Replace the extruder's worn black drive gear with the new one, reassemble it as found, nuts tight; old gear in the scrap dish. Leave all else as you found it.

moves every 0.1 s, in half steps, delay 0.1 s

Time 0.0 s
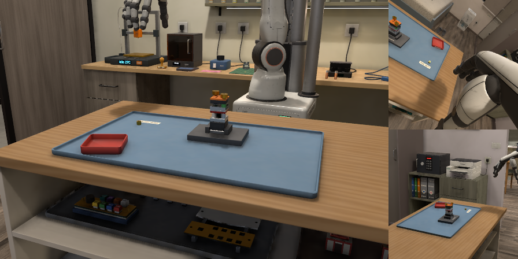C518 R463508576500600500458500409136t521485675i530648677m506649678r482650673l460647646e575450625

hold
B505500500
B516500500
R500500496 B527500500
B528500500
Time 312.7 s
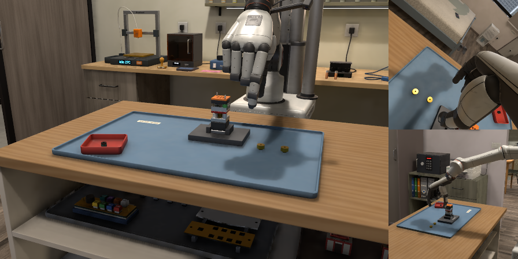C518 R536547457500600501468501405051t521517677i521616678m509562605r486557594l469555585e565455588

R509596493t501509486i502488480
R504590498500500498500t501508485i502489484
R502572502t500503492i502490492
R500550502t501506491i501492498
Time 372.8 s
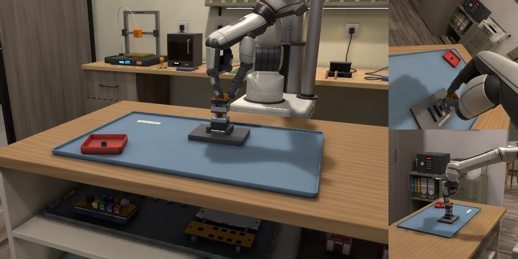C518 R518545471490600498402490481003t518548676i525580678m509564589r485561580l469560572e568457582

R500500504502530500500
R500500504502530498500t510520494
R500500504502530500500
R500498502502532500500
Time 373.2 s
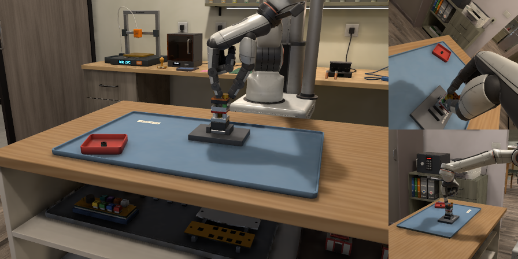C518 R518545471490599500401490506003t518548676i525580678m509564589r485561580l469560572e568461575

R502500502500530500500
R500500502500526500500t508520494i502480493
R500500502502522500500
R500500502502516500500
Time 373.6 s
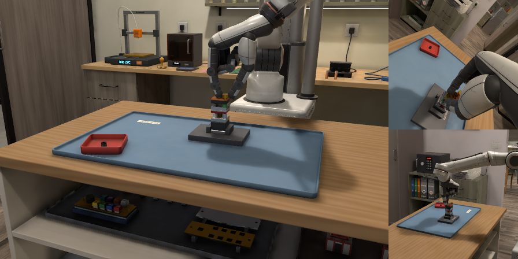C518 R518545471490599502405489528003t521548676i525580678m509564589r485561580l469560572e567465567

R500500502500510500500
hold
hold
Rt506515495i501485494
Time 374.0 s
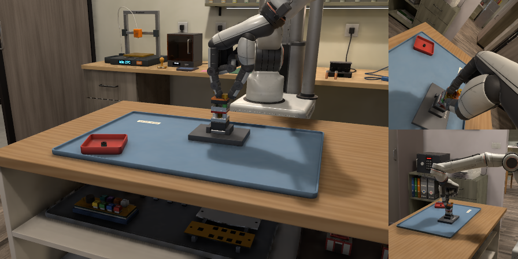C518 R518545471490599504407489535003t521548676i525580679m509564589r485561580l469560572e567468564

Rt502505499i500495498
Rt500499500i500501500
Rt500499500i500501500
Rt501498500i500501500
Rt501498500i500502500
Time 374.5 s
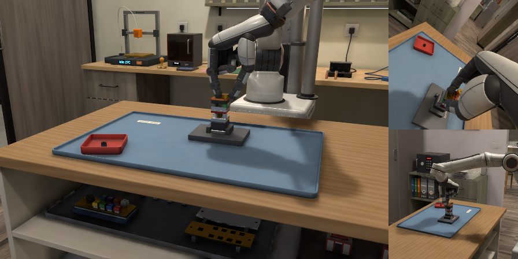C518 R518545471490599504407489536006t520546676i525583679m509564589r485561580l469560572e567468564

Rt501494500i499507500m500499502r500499502l500499502
Rt501490500i498514499m500500503r500500505
Rt501487500i498516499m500498510r500498505l501497507
Rt500492500i498510499m500499507r500498509l502497508
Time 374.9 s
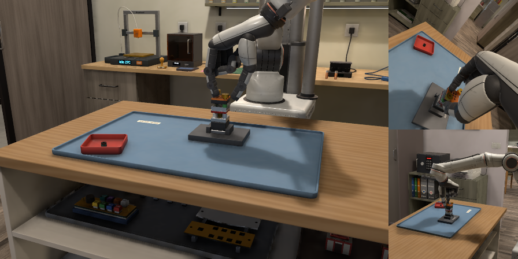C518 R518545471490599504407489536019t521538676i523593678m509563592r485560583l468559574e567468564

Rt500497500i499504500m500500509l501498507
Rm500500507r500499507l500500504
Rm500500503r500500503l500500503
Rm500500503r500499502l501500502
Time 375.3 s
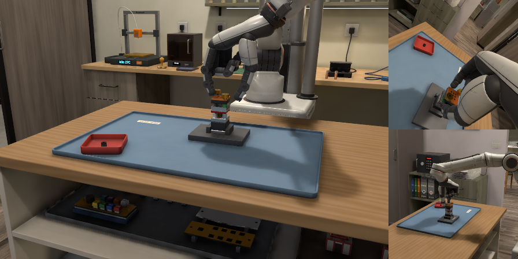C518 R518545471490599504407489536028t521532676i522601678m509562603r486558592l469556583e567468564

hold
Ri499499500
Rm500500501
R498496502
R498482502
R498470502
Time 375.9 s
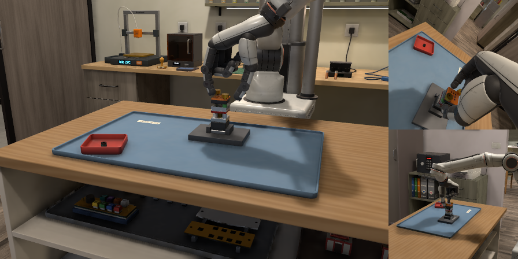C518 R518545471490599504407489536027t521533676i521600678m509562605r486557593l470556584e567468564

R500472504500492498500
R499482506502484498500
R497488508502476498500
R495492511500468498500
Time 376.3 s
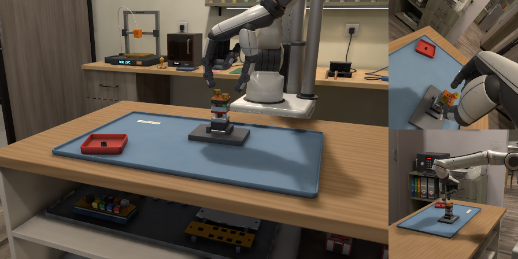C518 R518540471491599504405490530027t521533676i521600678m509562605r486557593l470556584e567466567

R495496513500464498500
R497496512500466498500
R497498512500466498500
R495498513500464498500
